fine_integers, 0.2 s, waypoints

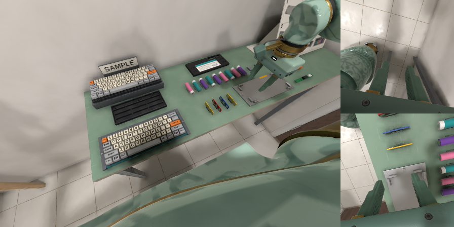R 343 -450 111, 0 1 -100, 100 0 0, 50. L 340 452 121, 0 0 -100, 100 1 0, 30. Base. Head -24 60. Camera 177 -27 441, 46 -20 -87, -40 -92 0
34327,-44971,11121,-22180,-22194,-131,4970,33984,45186,12106,22041,22355,-4,3000,0,0,0,-4136,10496

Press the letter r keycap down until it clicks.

34147,-45957,12183,-22212,-22209,4,4970,34011,45214,12079,22049,22360,-1,3000,0,21,-1,-4131,10482
